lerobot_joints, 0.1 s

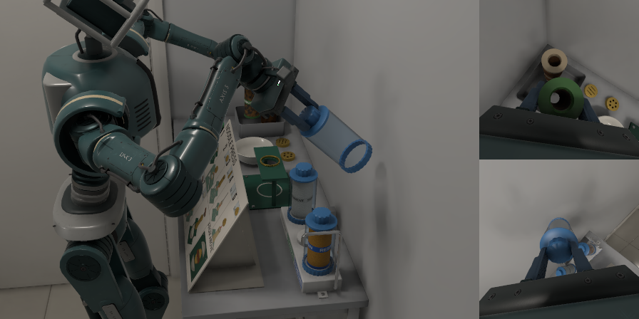R joints 103 61 -67 120 75 -90 -83, 486 -244 500, 72 4 -69, -43 -75 -50, 43. L joints 72 88 -96 86 -110 35 35, 463 612 154, 52 22 -82, 39 -92 0, 56. Torso joints 484. Base. Camera 267 -1341 1070, 6 85 -52, 100 -8 -1
{"right_j1.pos": 103.3, "right_j2.pos": 60.6, "right_j3.pos": -66.8, "right_j4.pos": 119.7, "right_j5.pos": 74.9, "right_j6.pos": -90.2, "right_j7.pos": -82.8, "right_grip.pos": 39, "left_j1.pos": 72.2, "left_j2.pos": 87.5, "left_j3.pos": -96.2, "left_j4.pos": 86.1, "left_j5.pos": -110.4, "left_j6.pos": 35.1, "left_j7.pos": 35.2, "left_grip.pos": 51, "t1.pos": 483.5, "forward.pos": 0.0, "left.pos": 0.0, "turn_left.pos": 0.0}

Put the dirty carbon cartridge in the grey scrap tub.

{"right_j1.pos": 103.3, "right_j2.pos": 60.7, "right_j3.pos": -66.8, "right_j4.pos": 119.9, "right_j5.pos": 74.8, "right_j6.pos": -90.1, "right_j7.pos": -82.7, "right_grip.pos": 29, "left_j1.pos": 68.8, "left_j2.pos": 85.0, "left_j3.pos": -97.9, "left_j4.pos": 83.1, "left_j5.pos": -111.3, "left_j6.pos": 30.2, "left_j7.pos": 37.4, "left_grip.pos": 42, "t1.pos": 483.6, "forward.pos": 0.0, "left.pos": 0.0, "turn_left.pos": 0.0}
